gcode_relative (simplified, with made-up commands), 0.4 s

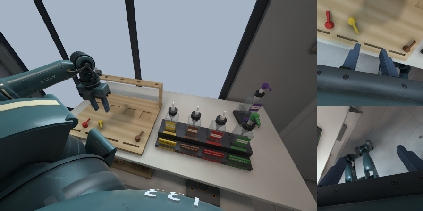R 339 -351 1151, 0 0 -100, -34 -94 0, 110. L 250 512 970, 0 -1 -100, 47 -88 1, 42. Base. Head 39 40. Camera 95 54 1337, 59 48 -65, 64 -77 0

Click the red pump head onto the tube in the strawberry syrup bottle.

T2 G91 G1 X-52.3 Y88.3 Z-43.7 A0.4 B0.0 C0.9 S41.9
